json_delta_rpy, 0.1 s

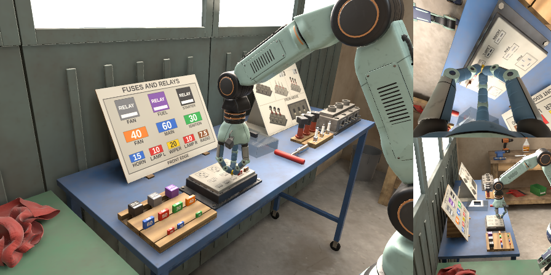R 414 -110 74, -6 1 -100, 97 -24 -6, 1, tips 0 -10 146, 6 6 144, -6 6 144. Base. Camera 107 652 507, 43 -82 -38, -88 -48 4

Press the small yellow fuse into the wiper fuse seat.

{"arm": {"position": {"x": -0.3, "y": 0.3, "z": -2.0}, "grip": 0.04}}
